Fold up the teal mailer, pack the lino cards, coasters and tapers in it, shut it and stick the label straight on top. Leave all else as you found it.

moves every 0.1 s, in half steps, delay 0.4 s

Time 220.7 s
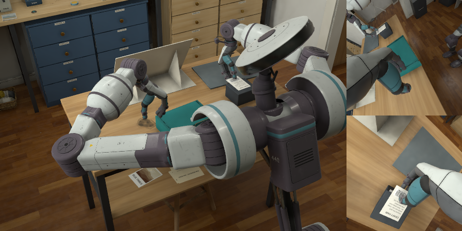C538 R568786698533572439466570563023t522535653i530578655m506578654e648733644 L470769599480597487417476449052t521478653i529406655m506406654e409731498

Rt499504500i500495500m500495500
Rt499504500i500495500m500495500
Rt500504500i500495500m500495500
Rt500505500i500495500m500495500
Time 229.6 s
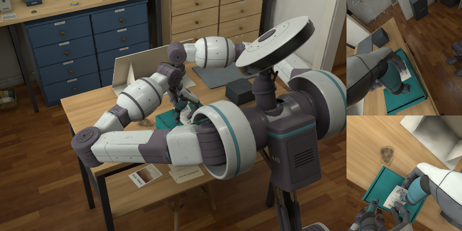C538 R500780629534574442462567564016t521540653i530576654m506576654e607726648 L505783608480597488417477450052t521479653i530406654m506406654e419744521

Rm500495500 Lm500495501
Ri500496500
Ri500495500m500498500
hold
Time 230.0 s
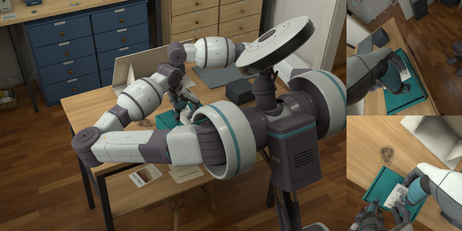C538 R500780629534574442463567564020t521540653i530581654m506580654e607726648 L505783608480597488417477450052t521478653i530406654m506406655e419744522

Ri500498500
hold
Li501495501
hold
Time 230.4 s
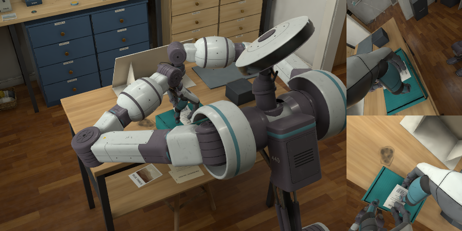C538 R500780630534574442463567564016t521540653i530577655m506576654e607726648 L505783608480597488417477450052t521478653i530406655m506406654e419744522

R498500505
R488498521m501500500
R476496540
R468498554 Lm500498501
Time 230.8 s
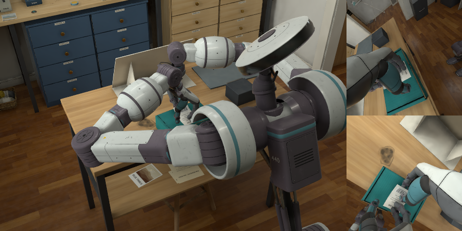C538 R500780630534574443463567564015t521540653i530576655m506576654e607726648 L505783608480597488417477450052t521478653i530406655m506405654e419744522

R467504556m500500499
R471508555e467492497 Li500498500m500499501
R472514548m499501500e469494496 Li500499500m500499501
R483532531e482508496 Lm500500501
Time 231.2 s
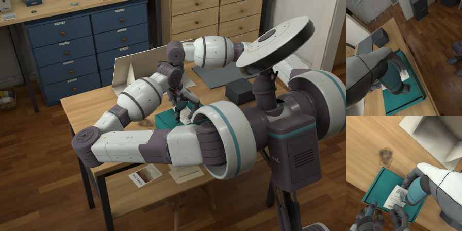C538 R497779634534574442463567564016t521540653i530576655m507576655e603725647 L505783608480597488417477450054t521478653i530404655m506403655e419744522

R494550513e494522496 Li500500499
R501560504e502528495
R501556502e502524495
R504536494t500501500 Li500501500m500500501
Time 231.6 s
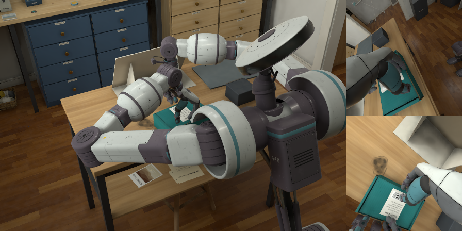C538 R490781645534574442463567564016t521540653i530576655m506576654e597725646 L505783608480597488417477450054t521479653i530404655m506404655e419744522

R511532483t501506500 Li500502500m501500500
R513530483t501508500 Lm501500500
Rt502509500
Rt502510499
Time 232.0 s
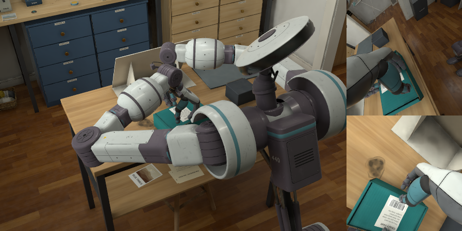C538 R490790647534574442462567564023t521533654i530576655m506576654e596728645 L505783608480597488417477450054t522479653i530404654m506405655e419744522

Rt502512499 Lm499498501
Rt502513498 Li500499501
Rt503514498 L494506506
Rt503515498 L487506517m499497501
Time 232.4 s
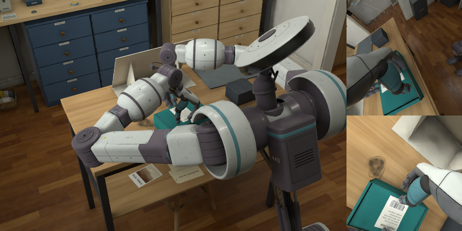C538 R490790646534573441463568563023t520533654i530576655m506576654e596729646 L505783607480597488417477450051t522479653i530407654m507407654e419744522

Rt503515498 L481506530
Rt503516497 L477506536i499498500
Rt503516497 L475506538i499497500m500497501
Rt503517497 L473506543e504492518
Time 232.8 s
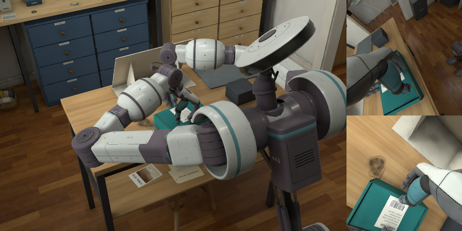C538 R491789645534573441463568563021t520535654i530576655m506576654e596729646 L505783608480597488417477450051t522479653i531407655m506407654e419744522

Rt504516497 L469508549i495497500e503490516
L464508555i493499500m500497501
Rt504509498 L461510558i490502500
Rt504505499 L459510559i488506499
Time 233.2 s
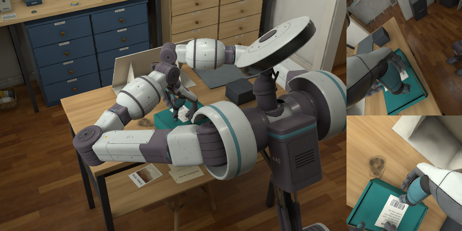C538 R491789645534574442463568563017t520539653i530576655m506576654e596728645 L502783612481597487416477452052t522479653i535406655m506406654e420744525

Rt504502500 L457512560i485509499m500499500
Rt505500501 L464512553i482514499
Rt505498502m500497501 Li477518498m499500500
Rt505496502 Li473521498
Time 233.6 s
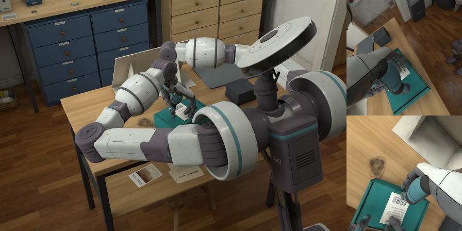C538 R490787646534574442462567564008t520548651i530576655m506578654e596727645 L499782617482597486413477455058t522479653i541397655m506404655e421743528

Rt505495503m500496501 Li470524497
Rt506493503 Li469527496m500499501
Rt506492503m500497500 Li470530495
Rt506491503 Li471532495
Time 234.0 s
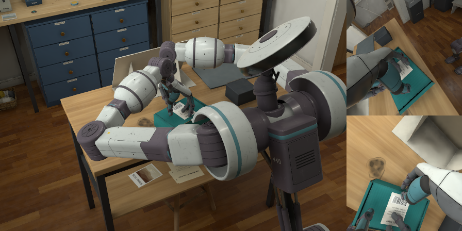C538 R490787646534575443462566565009t520548651i530576655m506578654e596727646 L497783621482597485412478457059t522479653i551394655m506405654e422743530

Rt506490503 Li471534494
Rt506489503 Li472536493
Rt505491502 Li473538492m500497501
Rt503500500 Li488512496m500496501
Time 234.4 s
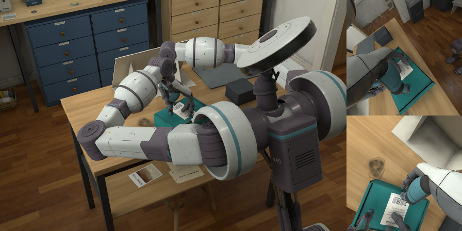C538 R490788647534575443462566565010t521546652i530576655m506577655e596727646 L498783621482597486413478457057t522479653i552396654m505407654e422743530

R507526489t501507499m500501500 Li501482505
R505516490t500511499 L496500499i501476506m500494502
R501506496t500512499 L496492499i503482504
R498498501t500513498m500501500 L498484501i504492501m500495502
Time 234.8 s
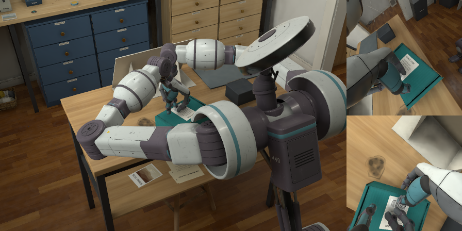C538 R491790646534574442462567564027t525528655i530576655m506575655e597729646 L495783625481597487415477452039t522479653i525431648m506409653e422743530

R497490503t500514498 L499482503m500499500
R496478506t500514497 L501488502m500502499
R494472506t499510498 Lm500503499
R495480504t498501499
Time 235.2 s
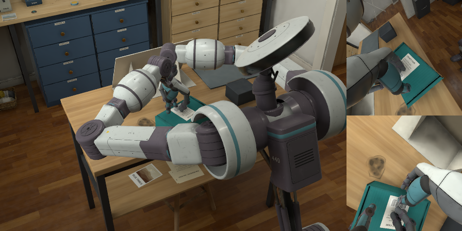C538 R490789645534574442463568563024t523532655i530576655m506576655e597728646 L494781625480597488417476450053t522478653i528407654m506403655e421742530

Rt498496501
R500502500t499494501
hold
hold
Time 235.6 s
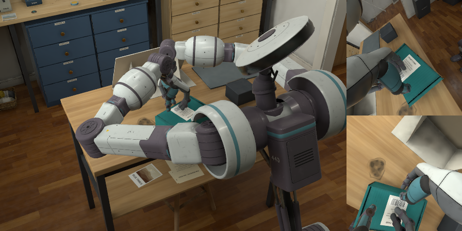C538 R489784647534574442462567564010t523546652i530576655m506576655e596726646 L494779625479597487417476450053t522479653i529406654m506405655e421741530

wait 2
R502504499 L497502499
hold
L500502500
hold
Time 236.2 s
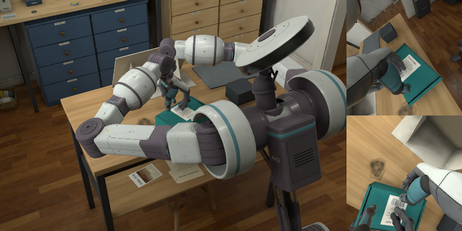C538 R489784647534574442463567564016t521540653i530576655m506576655e596726646 L494779625479597487417476450053t522479653i529406654m506405655e421741530

hold
R515502507500486500500 L501502502500492500500
R531504517500474500500 L501502504500484500500
R540504522500470500500 L504502505500482500500
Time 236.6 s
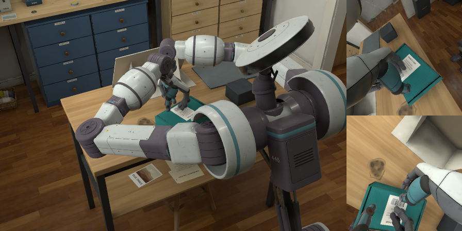C538 R490784647534574442463567564016t521540653i530576655m506576655e596726646 L494779625479597487417476450053t522479653i529406654m506405655e421741530

R540504524500472500500e525492506 L504500505500480500500
R542508530500482500500e530494506 L503500503500480500500
R539512533e531500504 L499502504500482500500e497496497
R524516521 L492506513500490500500
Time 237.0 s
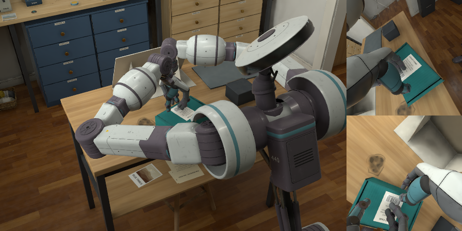C538 R495785650542574448453567558016t522540653i530576655m506576655e599726646 L494779625481597485422476443053t522479653i529406654m506405655e421741530

R508516510 L484510521500496500500
R498518501 L486514514
R497514499 L491514505
R499510498 L498514501
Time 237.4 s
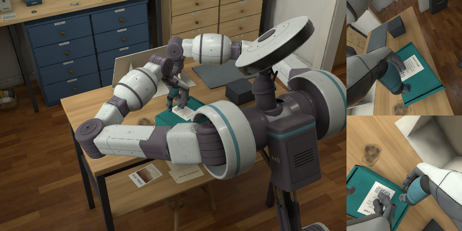C538 R503787656546575452449567554016t522540653i530576655m506576655e605725648 L494779627482597483429476434053t522479653i529406654m506405655e421741530

L502514499
Rt501504500
Rt501504499 Li501499501
hold
